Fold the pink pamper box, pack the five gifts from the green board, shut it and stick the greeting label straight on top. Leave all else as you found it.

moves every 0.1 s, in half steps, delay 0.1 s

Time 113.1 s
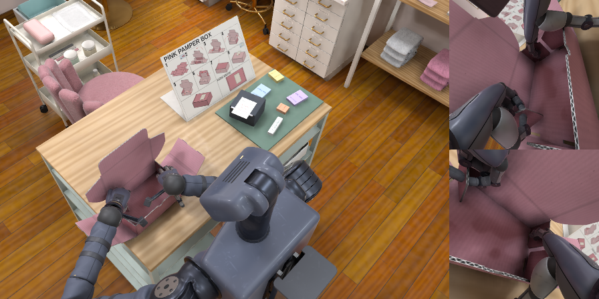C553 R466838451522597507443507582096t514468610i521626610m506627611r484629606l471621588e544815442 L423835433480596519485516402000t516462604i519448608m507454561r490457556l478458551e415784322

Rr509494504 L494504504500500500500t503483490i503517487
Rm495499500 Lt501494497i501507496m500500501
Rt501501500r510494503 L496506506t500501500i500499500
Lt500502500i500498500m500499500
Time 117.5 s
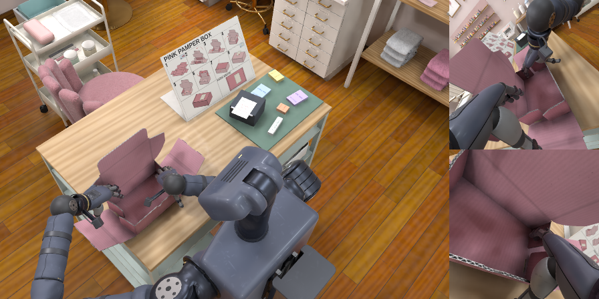C553 R465838450520598506442507581096t515466609i521626610m506626612r487626608l471621588e544815442 L418810416505600507449509414096t515512623i521395624m504394626r488394622l472397603e407766315

Rr517495501 L496500498t500496501i500507501m500504500r500504500l500501501
Rt501501501 L485498485506498498500t500496501i500509501r500505500l500503502
L475496469512494496500t500492501m500504500r500505500e506496450
Rr517495502 L468496459512494494500t500493501i500505500m500505500r500505500l500503502e508492442
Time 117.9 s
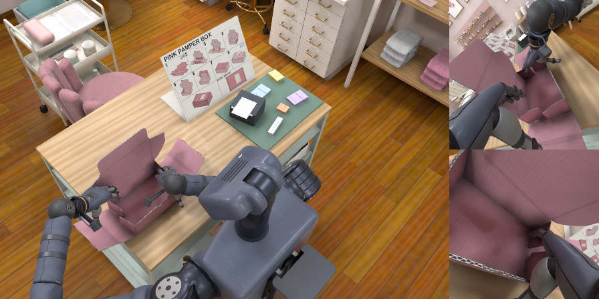C553 R465838450520598506442507581096t515466609i521626610m506626611r487627607l471621588e545815442 L416809413506599512451513414091t515507624i521403625m504398625r488399621l472399604e408766309

L468496459512494494500i500505500r500505500l500504502
Rt500501500 L471494461512494494500t500496500i500506500m500505500r500505500
L471494461512492494500i500506500m500505500r500505500
Rr517493502 L471496461512492494500t500497500i500506500m500505500r500505500l500502501
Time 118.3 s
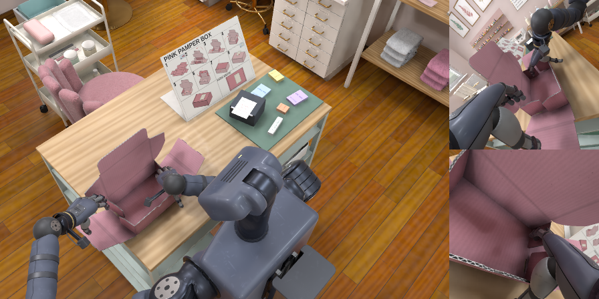C553 R465838450520598506442507581096t515466609i521626610m506627611r487628607l471621588e545815442 L410808404509597522457524413078t515500625i521410625m504404625r488405621l472402606e410765297

L469496461514494493500t500496500i500506500m500505500r500505500
L469496461514494493500i500506500m500505500r500505500l501502501
Rr517492502 L471496463512494494500t500497500i500505500m500505500r500505500l501504501
Rm476501497 L473500465512494494500t500497500i500505500m500505500r500505500l500504502
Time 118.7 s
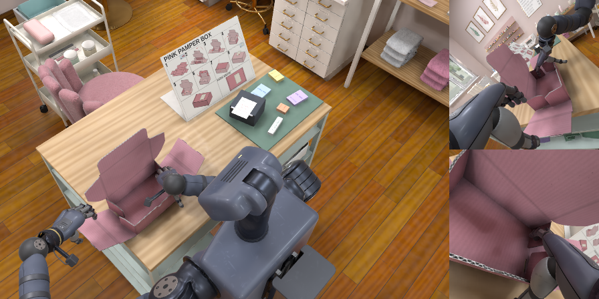C553 R465838450520598506442507581096t515466609i521626610m506627611r487628608l471621588e545815442 L403806395513594532462535414068t515497625i521417625m504411625r488411621l473405607e414763288

L475506469514494491500t500497500i500505500m500505500r499505500l500502501
L479510475514494491500t500497500i500505500m500505500r499505500l500508502
L483514481514494493500t500497500i500505500m500505500r500505500
L487518484514494495500t500497500i500505500m500505500r500505500
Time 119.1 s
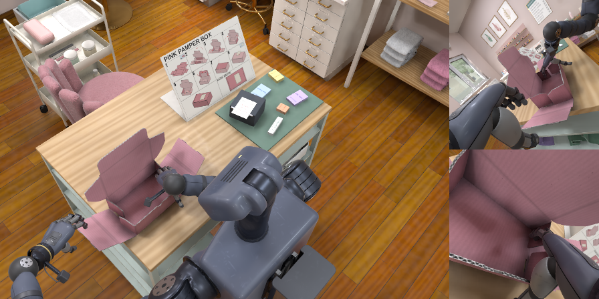C553 R465838450520598506442507581096t515466609i521626610m506626611r487627608l471621588e545815442 L399808389516589543468546417058t515493625i521423625m504417625r487418621l473414610e417764282

L489520486514496495500t500496500i500505500m500505500r500505500l500504500
L490522490514496493500t500496500i500505500m500505500r500505500
L492526492516494493500t500496500i500505500m500505500r500505500l500503499
L494528494516494495500t500495500i500505500m500505500r500505500l500503500
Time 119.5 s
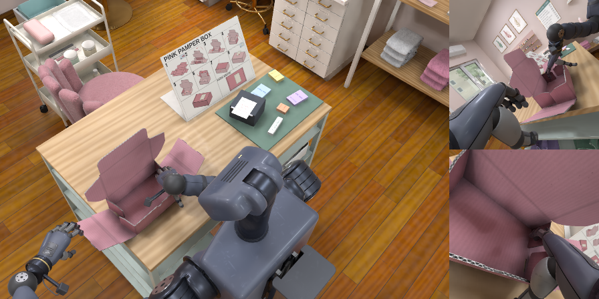C553 R465838450520598506442507581096t515466609i521626610m506626611r487627608l471621588e545815442 L397811387517584552473555421049t515489625i521429625m504422626r487423621l473418610e419766280

L494530494514496495500t500495500i500505500m500505500r500505500l500504500
Rm476502497 L494534494514496495500t500495500i500505500m500505500r500505500l500505500e518540499
Rt501500500 L494538494514496495500t500495500i500505500m500505500r500505500e522550501
L496544496514496493500t500494500i500505500m500505500r500505500l500504500e524554507
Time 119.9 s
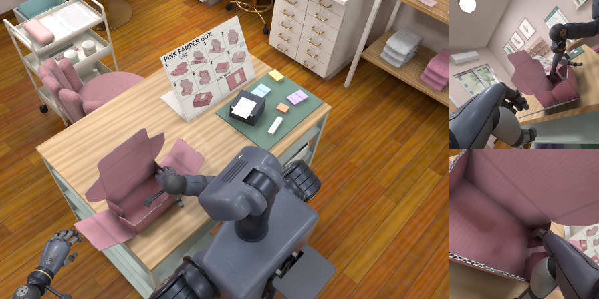C553 R465838450520598506442507581096t515466609i521626610m506627612r487627608l471621588e545815442 L396819385518575563478566428035t515483625i521436625m504429626r487430621l473424609e424775279

L496548498512496496500t500494500i500505500m500505500r500505500l500505500e526556511
Rr517494502 L498550498508498498500t500494500i500505500m500505500r500505500l500505500e525554515
L498550500t499494500i500505500m500505500r500505500l500505500e521548519
L498550502t499494500i500505500m500506500r500505500l500505500e519544521
